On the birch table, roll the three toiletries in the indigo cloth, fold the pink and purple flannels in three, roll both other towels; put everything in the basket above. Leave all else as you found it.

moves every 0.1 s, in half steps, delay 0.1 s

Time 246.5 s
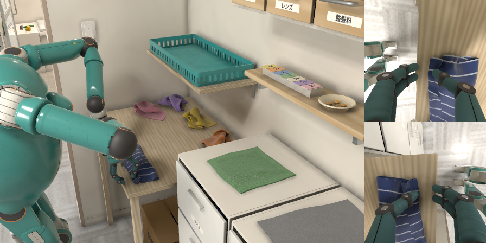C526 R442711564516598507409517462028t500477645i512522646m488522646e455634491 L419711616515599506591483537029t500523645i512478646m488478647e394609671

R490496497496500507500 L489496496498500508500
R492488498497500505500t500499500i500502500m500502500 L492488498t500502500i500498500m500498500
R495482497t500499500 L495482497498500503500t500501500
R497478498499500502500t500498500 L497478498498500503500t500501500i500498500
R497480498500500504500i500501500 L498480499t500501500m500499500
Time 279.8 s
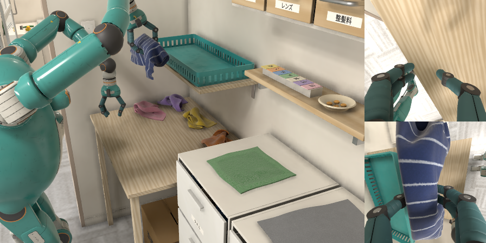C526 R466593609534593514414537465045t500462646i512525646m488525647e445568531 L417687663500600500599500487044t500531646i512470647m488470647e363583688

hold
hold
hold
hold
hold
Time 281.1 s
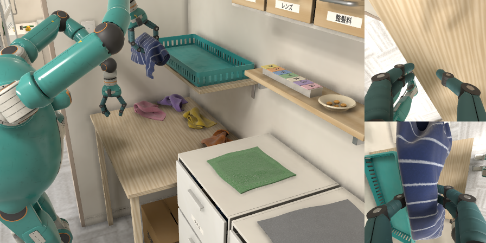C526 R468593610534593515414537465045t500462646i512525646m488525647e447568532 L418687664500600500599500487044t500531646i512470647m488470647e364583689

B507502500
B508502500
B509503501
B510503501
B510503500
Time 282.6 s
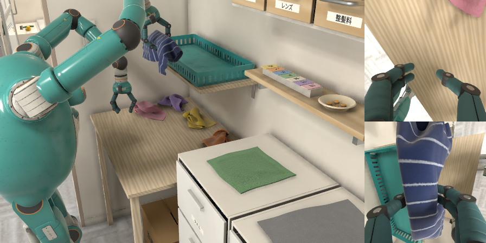C526 R479593619534593515414537465045t500462646i512525646m488525647e458567541 L429687673500600500599500487044t500531646i512470647m488470647e375583698

hold
B501500500
hold
B501501500
B503501500
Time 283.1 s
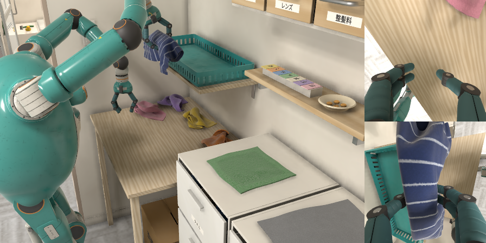C526 R479593619534593515414537465045t500462646i512525646m488525647e458567542 L430687673500600500599500487044t500531646i512470647m488470647e376583698

B504501500
B505501500
B506502500
R500498500 B507502500
B508502500
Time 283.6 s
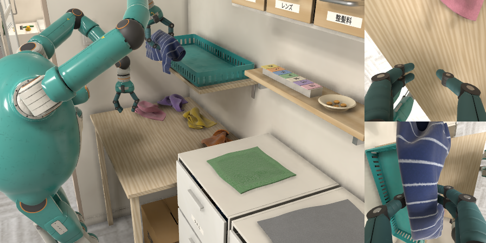C526 R482593621534593515414537465045t500462646i512525646m488525647e461567543 L432687675500600500599500487044t500531646i512470647m488470647e378583700

B509503500
B510503500
B510503501
B510503501
B509503500
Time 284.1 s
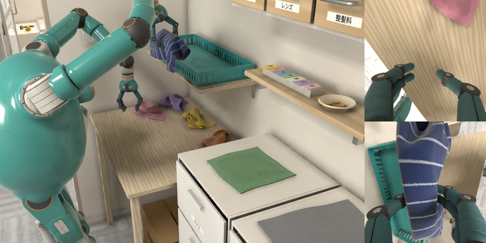C526 R486593625534593515414537465045t500462646i512525646m488525647e465567547 L437687679500600500599500488044t500531646i512470647m488470647e382583704

B509503500
B509502500
B509502500
B508502500
B507502500
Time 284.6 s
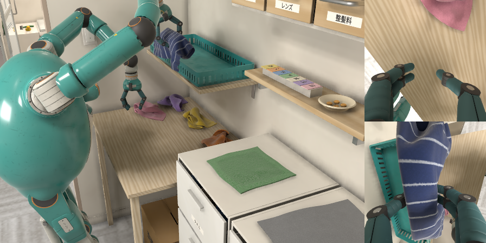C526 R490593628534593515414537465045t500462646i512525646m488525647e469567550 L441687682500600500599500488044t500531646i512470647m488470647e386583707

B506502500
B505502501
B504501501
B503501500
hold
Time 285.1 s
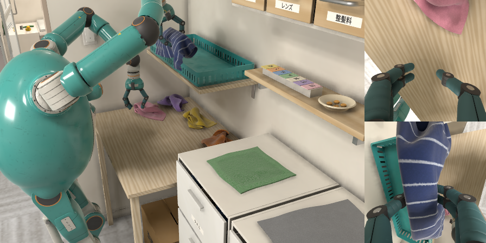C526 R492593630534593515414537465045t500462646i512525646m488525647e471567552 L443687684500600500599500488044t500531646i512470647m488470647e388583709

B501500500
B503501500
B505502500
B507502500
B508502500
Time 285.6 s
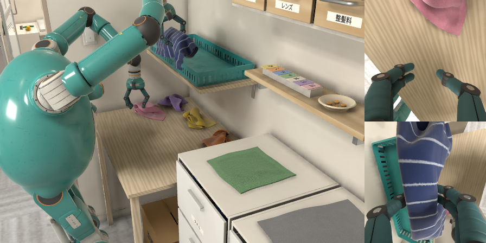C526 R494593632534593515414537465045t500462646i512525646m488525647e473567554 L444687685500600500599500488044t500531646i512470647m488470647e390583710

B508502500
B507502500
hold
hold
hold
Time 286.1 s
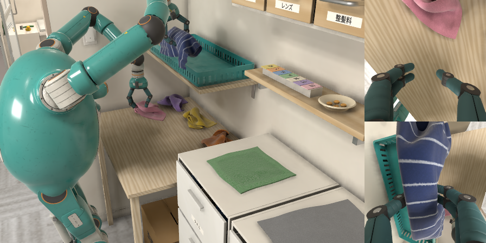C526 R496593634534593515414537465045t500462646i512525646m488525647e475567555 L447687687500600499599500488044t500531646i512470647m488470647e392583712

hold
hold
hold
hold
hold
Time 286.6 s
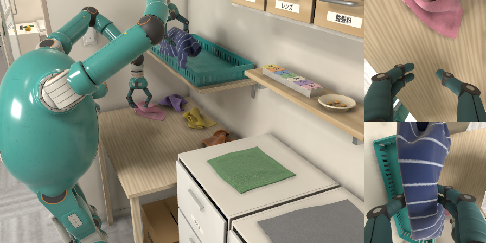C526 R496593633534593515414537465045t500462646i512525646m488525647e475567555 L446687687500600500599500488044t500531646i512470647m488470647e392583712

hold
hold
hold
hold
hold
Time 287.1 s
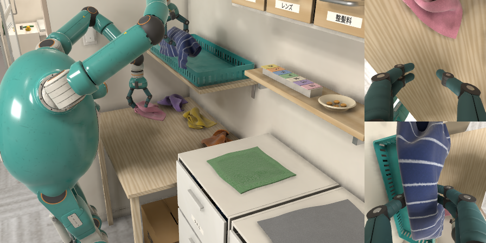C526 R496593633534593515414537465045t500462646i512525646m488525647e475567555 L446687687500600500599500488044t500531646i512470647m488470647e392583712

hold
hold
hold
hold
hold
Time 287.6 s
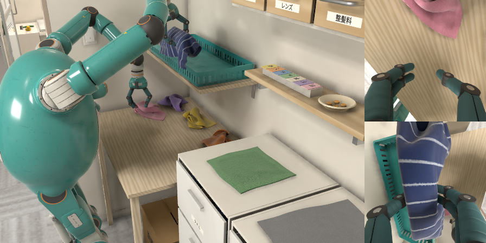C526 R496593633534593515414537465045t500462646i512525646m488525647e475567555 L446687687500600500599500488044t500531646i512470647m488470647e392583712

hold
hold
hold
hold
R511494506501500498500
R523490512503500495500
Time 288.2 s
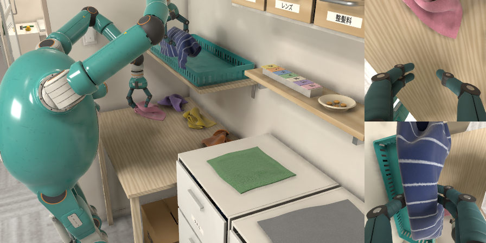C526 R497592634535593515414538465045t500462646i512525646m488525647e475567556 L446687687500600500599500488044t500531646i512470647m488470647e392583712

R536486522501500494500
R548484525501500494500
R552484526501500494500
R554488527502500492500
R551496523504500493500
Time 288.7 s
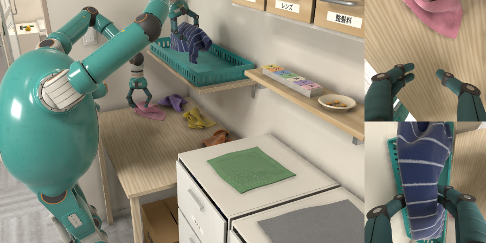C526 R510589640540590516417543465045t500462646i512525646m488525647e471567565 L446687687500600500599500488044t500531646i512470647m488470647e392583712

R549504519503500495500
R549510519503500495500
R548514521504500493500
R546518520502500492500
R544520519501500494500
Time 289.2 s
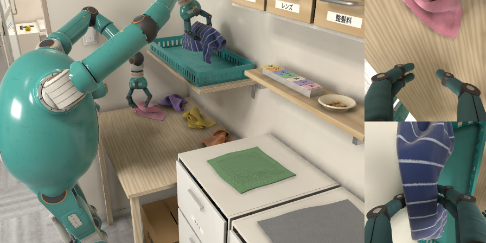C526 R524592646544588518419548466045t500462646i512525646m488525647e468571573 L446687687500600500599500488044t500531646i512470647m488470647e392583712

R539522516503500495500
R534526513503500495500
R530534512503500495500
R527540512
R524546511501500498500
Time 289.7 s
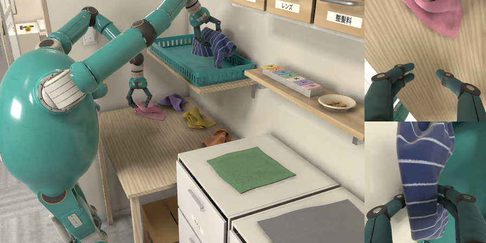C526 R533601650548586520421552467045t500463646i512525646m488525647e466577580 L446687687500600500599500488044t500531646i512470647m488470647e392583712

R520548509
R517542507501500498500
R509530505
R504514502501500498500
hold
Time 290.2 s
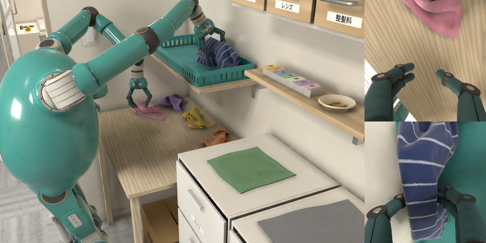C526 R537611652549585520422553468045t500463646i512525646m488525647e469582580 L446687687500600500599500488044t500531646i512470647m488470647e392583712

hold
hold
hold
hold
R495500497498500504500
